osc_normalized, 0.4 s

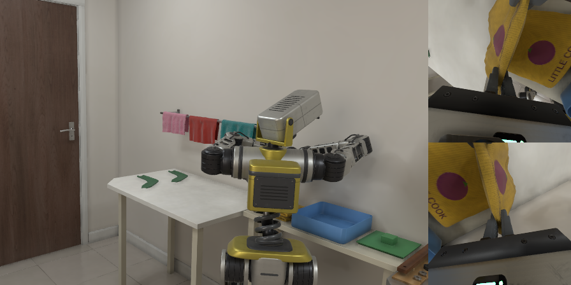R 569 -122 144, 39 35 -85, 54 66 52, 9. L 479 -43 146, 38 35 -86, -55 -66 -51, 8. Base. Camera -1374 110 649, 98 8 -16, 8 -100 4

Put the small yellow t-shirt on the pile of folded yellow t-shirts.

[-0.163, -0.174, -0.029, -0.041, 0.021, -0.002, 0.86, -0.162, -0.169, -0.030, -0.045, 0.016, -0.013, 0.88, 0.000, 0.000, 0.000]
